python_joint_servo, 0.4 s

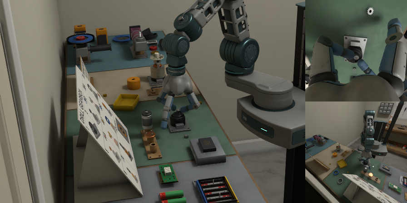R joints 78 -89 7 123 0 50 -112, 401 -104 40, 0 0 -100, -53 84 0, 17, tips 0 -18 128, 109 0 149, 0 18 128, -110 0 149. Torso joints 591. Base. Camera 1201 1320 838, -40 -82 -41, -88 46 -6
arm.servo_j([1.364, -1.553, 0.125, 2.138, 0.001, 0.876, -1.946])
arm.gripper.move(0.017)
arm.move_thumb(0.000, -0.018, 0.128)
arm.move_index(0.109, 0.000, 0.149)
arm.move_middle(0.000, 0.018, 0.128)
arm.move_ring(-0.110, 0.000, 0.149)
torso.move(0.591)
base.move(0.000, 0.000, 0.000)

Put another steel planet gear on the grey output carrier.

arm.servo_j([1.353, -1.549, 0.093, 2.118, 0.001, 0.928, -1.948])
arm.gripper.move(0.018)
arm.move_thumb(0.000, -0.019, 0.128)
arm.move_index(0.123, 0.000, 0.139)
arm.move_ring(-0.123, 0.000, 0.139)
